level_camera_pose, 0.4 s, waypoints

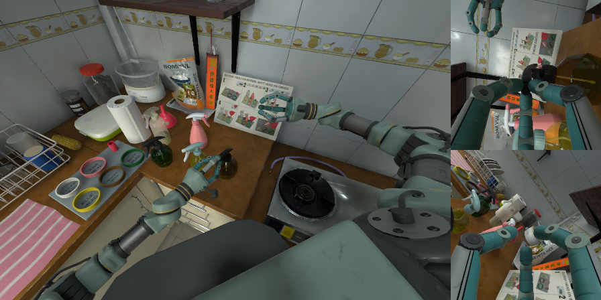R 138 373 538, -99 -1 16, 15 -37 92, 26, tips 0 -21 147, 18 10 146, -18 11 146. L -33 509 392, 61 0 79, 50 78 -39, 9, tips 0 12 146, 11 -6 146, -10 -6 147. Base. Head -22 49. Camera 672, 0 75 66, 100 0 0
R535593385401499516515463592026t500500500i500500500m500500500 L492627348561500579550578461009t500500500i500500500m500500500 B500500500 E500500

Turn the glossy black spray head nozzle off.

L492627348561500579495600503000t500492496i490505494m511507494
